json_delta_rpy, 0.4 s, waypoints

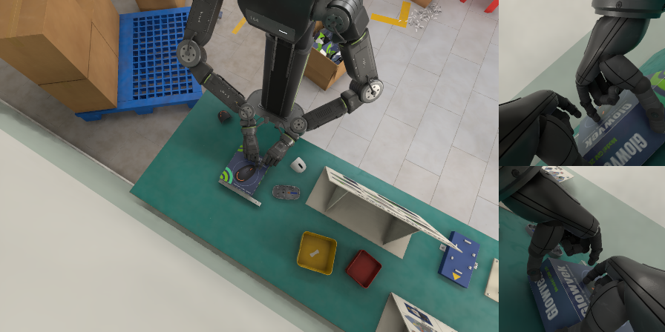R 487 158 818, 29 23 -93, 73 57 37, 47, tips 17 -1 104, 12 81 104, 6 36 63, -9 34 56, -18 33 51. L 488 207 832, 63 -12 -77, -76 14 -64, 51, tips 13 5 103, 13 -81 105, 5 -37 62, -8 -33 56, -18 -33 50. Base. Camera 783 312 1776, -26 -16 -95, -51 86 -1

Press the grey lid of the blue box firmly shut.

{"right": {"position": {"x": -11.4, "y": -6.8, "z": 1.9}, "rotation": {"roll": 2.0, "pitch": -3.7, "yaw": -0.6}, "grip": 0.43, "thumb": {"thumb_x": -5.1, "thumb_y": 10.7, "thumb_z": 0.0}, "index": {"index_x": 0.0, "index_y": -3.6, "index_z": 0.5}, "middle": {"middle_x": 0.0, "middle_y": 0.0, "middle_z": -0.8}, "ring": {"ring_x": 0.9, "ring_y": 0.1, "ring_z": 0.0}, "little": {"little_x": 0.3, "little_y": 0.0, "little_z": 0.2}}, "left": {"position": {"x": 5.0, "y": 0.5, "z": -0.8}, "rotation": {"roll": 0.1, "pitch": -0.6, "yaw": -0.5}, "grip": 0.46, "thumb": {"thumb_x": -2.0, "thumb_y": -9.1, "thumb_z": 0.0}, "index": {"index_x": 0.0, "index_y": -0.2, "index_z": 0.0}, "middle": {"middle_x": 0.0, "middle_y": 0.0, "middle_z": 0.2}, "ring": {"ring_x": 0.0, "ring_y": -1.0, "ring_z": 0.0}, "little": {"little_x": 0.1, "little_y": 0.2, "little_z": -0.4}}, "base": {"forward": 0.3, "left": 0.2, "turn_left": 0.0}}
